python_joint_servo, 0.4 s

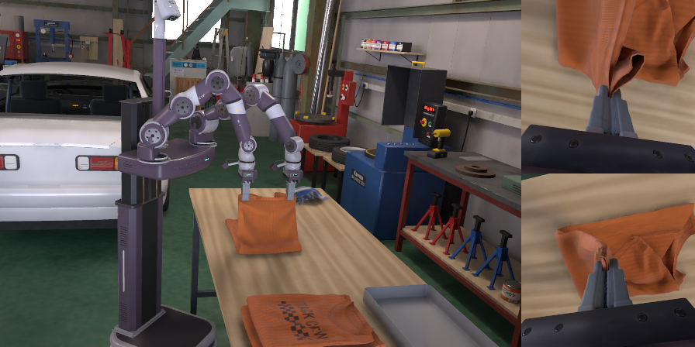R joints -29 43 -4 118 -3 21 -6, 391 -14 1018, 2 -1 -100, -61 79 -2, 7. L joints -10 60 -12 90 2 40 46, 545 102 1019, 1 -2 -100, -61 79 -3, 5. Torso joints 842. Base. Camera 1200 -1735 1654, -38 88 -27, 91 41 7
right.servo_j([-0.502, 0.758, -0.064, 2.068, -0.051, 0.369, -0.105])
right.gripper.move(0.007)
left.servo_j([-0.168, 1.056, -0.209, 1.569, 0.030, 0.705, 0.804])
left.gripper.move(0.005)
torso.move(0.842)
base.move(0.000, 0.000, 0.000)

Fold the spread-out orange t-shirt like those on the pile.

right.servo_j([-0.645, 0.817, -0.021, 2.051, -0.178, 0.292, 0.152])
right.gripper.move(0.004)
left.servo_j([-0.085, 1.005, -0.137, 1.732, 0.098, 0.495, 0.667])
left.gripper.move(0.003)
